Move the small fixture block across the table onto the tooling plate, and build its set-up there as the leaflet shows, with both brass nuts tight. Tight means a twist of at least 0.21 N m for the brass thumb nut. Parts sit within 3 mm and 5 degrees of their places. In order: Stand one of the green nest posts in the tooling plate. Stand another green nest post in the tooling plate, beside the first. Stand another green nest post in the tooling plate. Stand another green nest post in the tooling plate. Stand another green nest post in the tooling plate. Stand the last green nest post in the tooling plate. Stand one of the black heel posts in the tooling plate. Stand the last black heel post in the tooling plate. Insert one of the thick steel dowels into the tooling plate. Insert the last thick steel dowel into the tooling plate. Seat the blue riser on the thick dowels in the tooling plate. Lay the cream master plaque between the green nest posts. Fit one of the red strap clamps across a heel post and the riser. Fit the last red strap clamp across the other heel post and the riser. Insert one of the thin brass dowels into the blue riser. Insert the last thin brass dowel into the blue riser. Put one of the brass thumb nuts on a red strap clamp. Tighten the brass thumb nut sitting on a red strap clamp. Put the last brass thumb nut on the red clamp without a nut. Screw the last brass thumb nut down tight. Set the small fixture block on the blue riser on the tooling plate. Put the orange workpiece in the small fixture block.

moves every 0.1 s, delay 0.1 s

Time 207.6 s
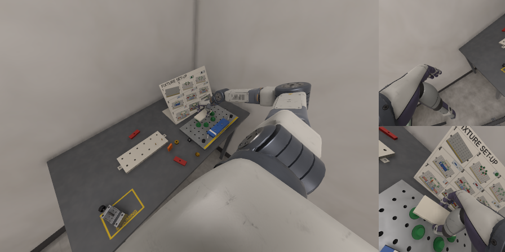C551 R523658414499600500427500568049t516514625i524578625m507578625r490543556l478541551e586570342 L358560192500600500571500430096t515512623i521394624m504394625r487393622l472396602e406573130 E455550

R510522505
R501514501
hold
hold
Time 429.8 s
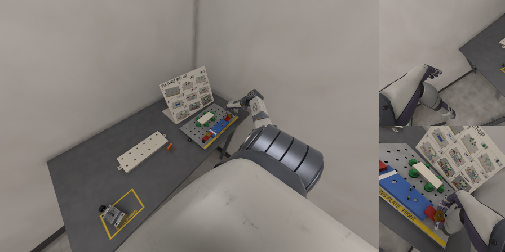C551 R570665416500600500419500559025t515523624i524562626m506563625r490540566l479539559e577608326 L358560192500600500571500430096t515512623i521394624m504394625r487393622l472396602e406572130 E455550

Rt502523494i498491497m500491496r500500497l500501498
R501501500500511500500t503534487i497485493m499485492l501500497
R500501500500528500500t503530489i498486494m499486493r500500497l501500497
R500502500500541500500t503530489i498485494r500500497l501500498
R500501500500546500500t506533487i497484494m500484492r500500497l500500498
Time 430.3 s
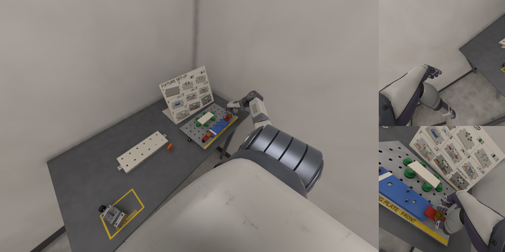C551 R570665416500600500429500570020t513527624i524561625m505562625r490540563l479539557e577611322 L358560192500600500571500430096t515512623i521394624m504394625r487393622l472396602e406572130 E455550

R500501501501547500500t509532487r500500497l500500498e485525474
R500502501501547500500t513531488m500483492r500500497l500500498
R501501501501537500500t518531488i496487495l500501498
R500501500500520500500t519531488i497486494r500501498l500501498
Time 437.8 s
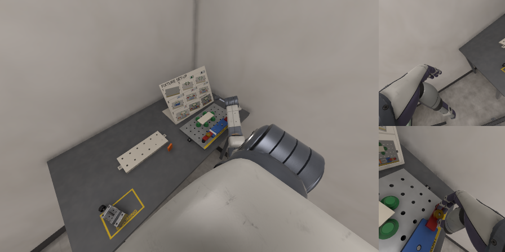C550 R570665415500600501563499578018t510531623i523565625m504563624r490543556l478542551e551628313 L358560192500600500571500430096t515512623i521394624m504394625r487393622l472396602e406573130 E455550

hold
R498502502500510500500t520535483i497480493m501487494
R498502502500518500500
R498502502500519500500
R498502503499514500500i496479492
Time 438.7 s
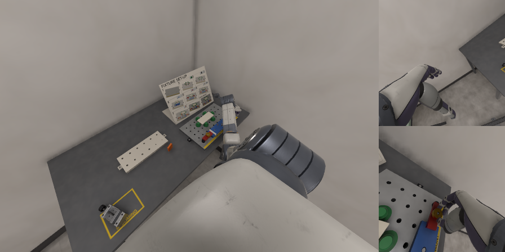C550 R571665415501600500579499561014t511533623i524566626m506558623r490543556l478542551e545627317 L358560192500600500571500430096t515512623i521394624m504394625r487393622l472396602e406573131 E455550

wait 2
Rt510517494i498488496m500497499
Rt499500500i499500500m500499500
Rt500498500i500502500m500502500
Rt501496500i500504500m500504500
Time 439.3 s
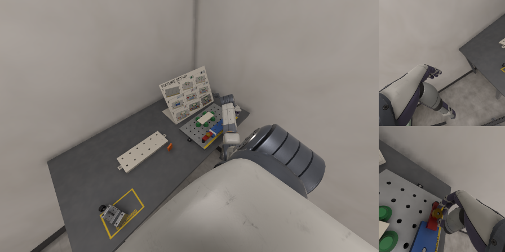C550 R571665415501600500579499561015t510532623i524566625m506558623r490543556l478542551e545627317 L358560192500600500571500430096t515512623i521394624m504394625r487393622l472396602e406573131 E455550

R496501504t504491501i500508500m500510501r500499502l500499501
Rt506490501m501512502r501496504l500500503
Rt507491501i500502500m501512502r500499505l500499503
Rt503497501m501507501r500499503l501498506
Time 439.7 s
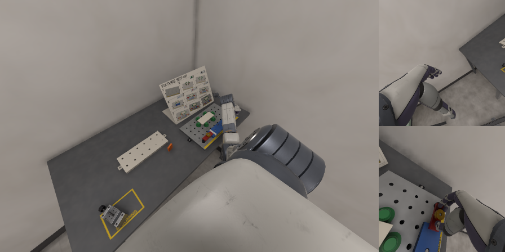C551 R570665415501600500579499561035t513522624i524574626m506570624r490541559l478541553e545627317 L358560192500600500571500430096t515512623i521394624m504394625r487393622l472396602e406573130 E455550

Rt501501501m500501501r500501505
Ri500499500m500498500l500500503
Rl500500502
Rr500500502
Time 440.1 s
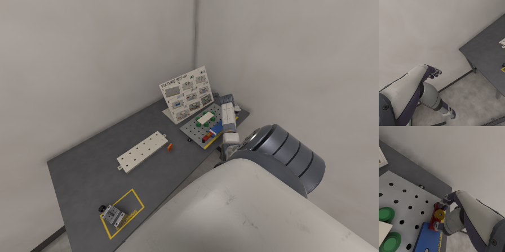C551 R570665415500600501579499561036t515521625i524572626m506573625r490541564l478540558e545627317 L358560192500600500571500430096t515512623i521394624m504394625r487393622l472396602e406573130 E455550

hold
R500499500r500499501
R500493500r500499501
R499485499t500494500i500505500m500505500
R493480495500496500500t500484500i500516500m500516500
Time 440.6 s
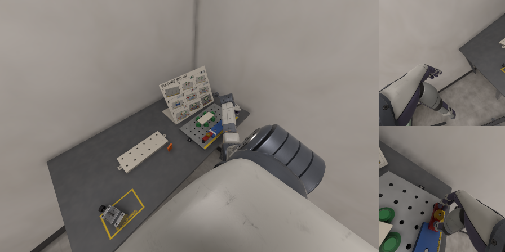C551 R570664415501600501579499561036t515521625i524572626m506573625r490540566l478539559e545627317 L358560192500600500571500430096t515512623i521394624m504394625r487393622l472396602e406573130 E455550

R484480490500491500500
R474487483500485500500
R467493479500481500500
R463499475500479500500
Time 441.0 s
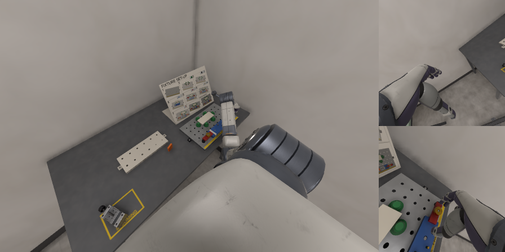C551 R565657412501600501573499569066t515507625i524588626m506588625r490540566l478539559e545629313 L358560192500600500571500430096t515512623i521394624m504394625r487393622l472396602e406573130 E455550

R462499476500479501500
R462500476499479501500
R462499476499479501500
R462499475499478500500
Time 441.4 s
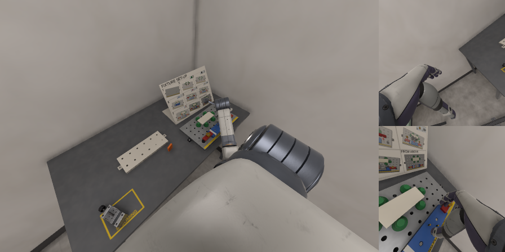C551 R548657401500600501547499588068t515505625i524588626m506589625r490540566l478539559e545633302 L358560192500600500571500430096t515512623i521394624m504394625r487393622l472396602e406573130 E455550

R462499475500478500500
R463499476500479500500e510503479
R463499477500479501500e519500484
R463499477500479501500e526497488
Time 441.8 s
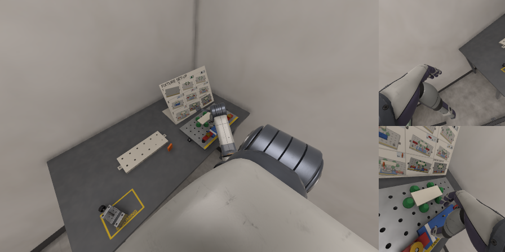C551 R534656392501600501520499598068t515505625i524588626m506589625r490540566l478539559e548635292 L358560192500600500571500430096t515512623i521394624m504394625r487393622l472396602e406573130 E455550

R463500476499478501500e522497490
R463500475499478500500e514498490
R463499475499478500500e509499492
R463499475500479500500e508499493
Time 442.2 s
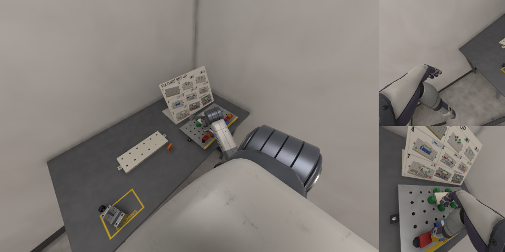C551 R519656382501600500491500600068t515505625i524588626m506589625r490540566l478539559e555634288 L358560192500600500571500430096t515512623i521394624m504394625r487393622l472396602e406572130 E455550

R463499475500479501500
R464499475500479501500
R465499474499479501500
R465500473499478500500
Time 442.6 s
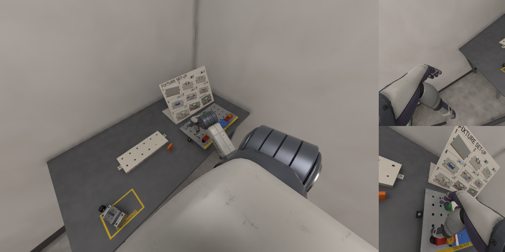C551 R505655372500600501463499593068t515505625i524588626m506589625r490540566l478539559e558634285 L358560192500600500571500430096t515512623i521394624m504394625r487393622l472396602e406572130 E455550

R465500472499478500500
R466500472500479500500
R467499472500479501500
R467500471499479501500
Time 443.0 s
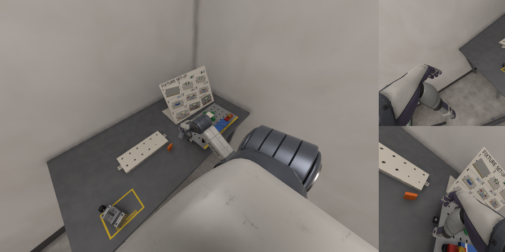C551 R491655361501600500438500578068t515505625i524588626m506589625r490540566l478539559e560633286 L358560192500600500571500430096t515512623i521394624m504394625r487393622l472396602e406572130 E455550

R467500471499479501500
R467500471500479500500
R468500471500478500500
R468500469499478500500
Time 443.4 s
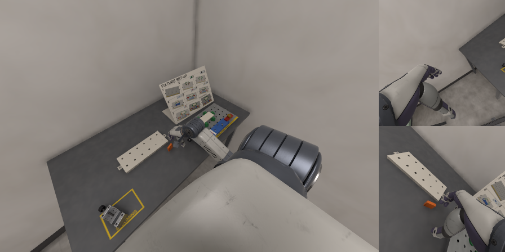C551 R480655351500600500420500561068t515505625i524588626m506589625r490540566l478539559e560633289 L358560192500600500571500430096t515512623i521394624m504394625r487393622l472396602e406572130 E455550

R469500470499479500500e491501509
R470500469500479501500
R470500468500478501500
R471501467499478500500
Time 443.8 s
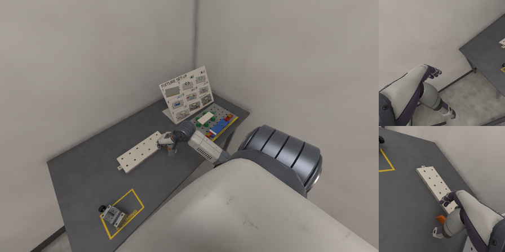C551 R467655337500600500405500531068t515505625i524588626m506589625r490540566l478539559e557633293 L358560192500600500571500430096t515512623i521394624m504394625r487393622l472396602e406572130 E455550

R471501468499479500500
R471501467499479500500
R471500467500479501500e479503508
R472500466500479500500e477503507
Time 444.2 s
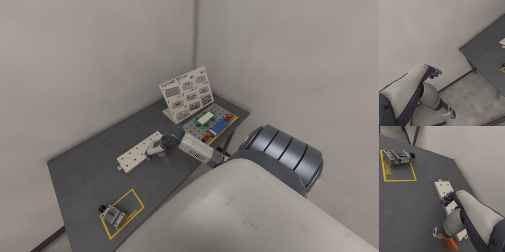C551 R455656324501600500400501502068t515505625i524588626m506589625r490540566l478539559e552633297 L358560192500600500571500430096t515512623i521394624m504394625r487393622l472396602e406572130 E455550

R472501465499479500500e476502507
R473501465499479500500e475500508
R473501465499479500500e473500506
R474501465500479500500e472500505
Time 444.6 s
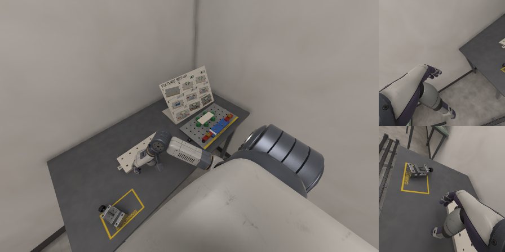C551 R445656311501600500403501474068t515505625i524588626m506589625r490540566l478539559e542634300 L358560192500600500571500430096t515512623i521394624m504394625r487393622l472396602e406572130 E455550

R473501465500479501500e470499504
R473501464499478501500e470497508
R473500464499478500500e469492518
R473501464499478500500e468488526
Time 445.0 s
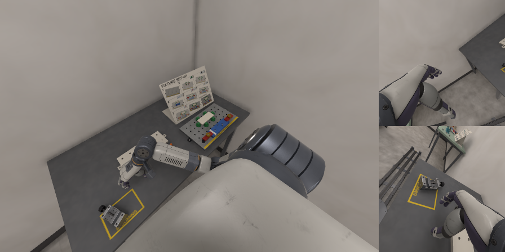C551 R435657298501600500413501451068t515505625i524588626m506589625r490540566l478539559e531634303 L358560192500600500571500430096t515512623i521394624m504394625r487393622l472396602e406572130 E455550

R474501465500479500500e466484528
R474501465499479500500e463484521
R474501465499479500500e460487507
R473501465499479500500
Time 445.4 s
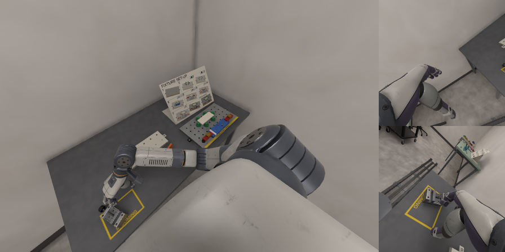C551 R424657282502600500434501425068t515505625i524588626m506589625r490540566l478539559e517628312 L358560192500600500571500430096t515512623i521394624m504394625r487393622l472396602e406572130 E455550

R473502464500480501500
R476506468500481501500
R480513472499483500500
R487518483499489500500
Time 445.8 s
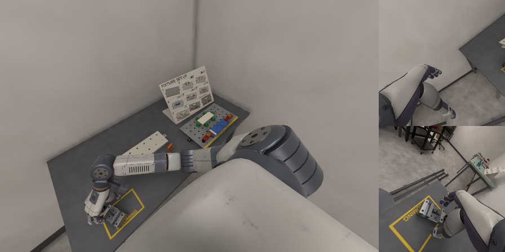C551 R414659269501600500457501410068t515505625i524588626m506589625r490540566l478539559e501624309 L358560192500600500571500430096t515512623i521394624m504394625r487393622l472396602e406572130 E455550

R495519493
R500514499
hold
hold
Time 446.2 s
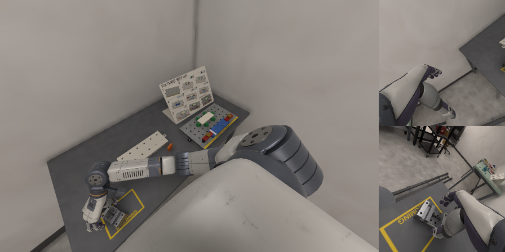C551 R412665266501600499463500407068t515505625i524588626m506589625r490540566l478539559e496623305 L358560192500600500571500429096t515512623i521394624m504394625r487393622l472396602e406572130 E455550

hold
hold
hold
hold
hold
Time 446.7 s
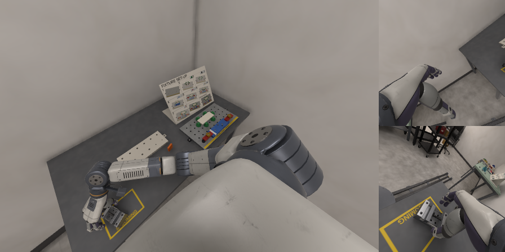C551 R412665266501600499463500407068t515505625i524588626m506589625r490540566l478539559e496623305 L358560192500600500571500430096t515512623i521394624m504394625r487393622l472396602e406572130 E455550

R500506500
R500511500501501501500
R501515499
R501515500
R501516500
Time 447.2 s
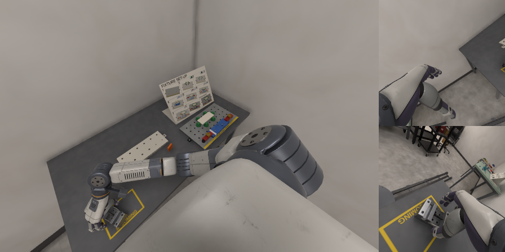C551 R412668266501600500462500407068t515505625i524588626m506589625r490540566l478539559e497624305 L358560192500600500571500430096t515512623i521394624m504394625r487393622l472396602e406572130 E455550

R500516500
R500516499
R500513500e500499502
R500508500
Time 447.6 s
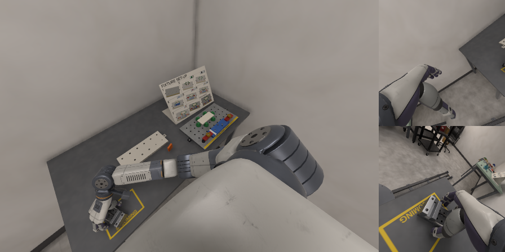C551 R412675266501600500462500408068t515505625i524588626m506589625r490540566l478539559e498625303 L358560192500600500571500430096t515512623i521394624m504394625r487393622l472396602e406572130 E455550

hold
hold
Rt500504500i500496500m500495500
hold
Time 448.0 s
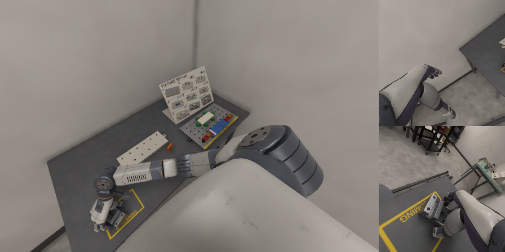C551 R412676266500600500462500408068t515505625i524588626m506589625r490540566l478539559e497624304 L358560192500600500571500430096t515512623i521394624m504394625r487393622l472396602e406572130 E455550

Ri500496500m500495500
Rt499503500i500495500m500495500
Rt499503500m500495500
Rt500503500i500495500m500495500
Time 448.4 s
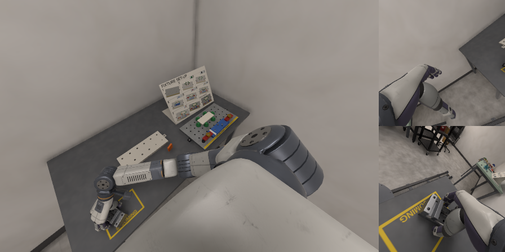C551 R412676266500600500462500408057t515510625i524582626m506581625r490540566l478539559e497624304 L358560192500600500571500430096t515512623i521394624m504394625r487393622l472396602e406572130 E455550

Rt500503500i500495500m500495500
Rt500504500i500495500m500501500
Ri500500499m500501500
Rt500504500i500501500
